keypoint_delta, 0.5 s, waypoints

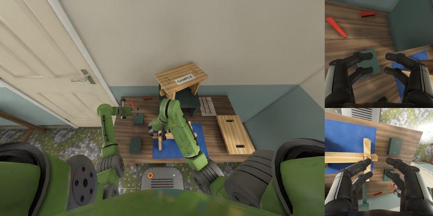R -36 611 238, -27 96 -1, -95 -27 -15, 31, tips 18 -24 147, 18 24 147, -18 24 147, -18 -24 146. L -201 712 435, 50 75 43, 86 -43 -26, 24, tips 18 20 131, 18 -20 131, -18 -20 131, -18 20 131. Base. Camera 833, 0 83 55, 100 0 0

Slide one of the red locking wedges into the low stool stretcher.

R500500499496498500504501501i500500500m500500500r500501500 L500500499504497499496501502t500500500i500500500m500500500r500500500 B577504501
